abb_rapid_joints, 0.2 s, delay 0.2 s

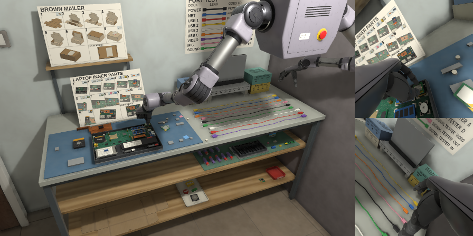R joints -37 43 125 26 -44 13, 320 -370 173, 0 0 -100, 97 25 0, 96, tips 15 -12 123, 26 105 124, 5 106 125, -16 106 122, -40 102 103. L joints -17 42 79 42 -26 6, 361 577 56, 4 -2 -100, -98 -21 -3, 0, tips 14 -38 124, 22 -61 126, 5 -45 62, -12 -43 56, -28 -40 51. Torso joints 628. Base. Camera -831 858 814, 80 -31 -52, -36 -93 0
T_ROB_R: MoveAbsJ [-37.1,43.4,125.1,25.7,-44.3,13.2], vmax, fine, tool0;
T_ROB_R: g_MoveTo 96.0;
T_ROB_R: Set_thumb [15.0,-12.0,123.1];
T_ROB_R: Set_index [25.9,105.5,124.4];
T_ROB_R: Set_middle [5.0,106.3,125.3];
T_ROB_R: Set_ring [-16.1,106.2,121.7];
T_ROB_R: Set_little [-39.7,102.0,103.2];
T_ROB_L: MoveAbsJ [-17.3,41.7,78.8,42.0,-25.5,6.2], vmax, fine, tool0;
T_ROB_L: g_MoveTo 0.2;
T_ROB_L: Set_thumb [13.9,-37.8,124.3];
T_ROB_L: Set_index [21.6,-60.6,125.7];
T_ROB_L: Set_middle [5.0,-45.3,62.4];
T_ROB_L: Set_ring [-11.8,-43.3,55.8];
T_ROB_L: Set_little [-27.7,-39.8,51.1];
Set_torso [628.4];
Set_base [0.0,0.0,0.0];

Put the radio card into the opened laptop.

T_ROB_R: Set_thumb [15.0,-11.9,123.1];
T_ROB_R: Set_index [25.9,105.4,124.4];
T_ROB_R: Set_middle [5.0,106.2,125.3];
T_ROB_R: Set_ring [-16.1,106.2,121.8];
T_ROB_L: MoveAbsJ [-15.7,39.7,76.4,40.7,-25.4,3.7], vmax, fine, tool0;
T_ROB_L: g_MoveTo 0.0;
T_ROB_L: Set_thumb [15.1,-46.1,122.4];
T_ROB_L: Set_index [21.6,-52.7,122.7];
T_ROB_L: Set_middle [5.0,-44.5,62.9];
T_ROB_L: Set_ring [-11.6,-42.6,55.6];
T_ROB_L: Set_little [-27.3,-39.1,51.9];
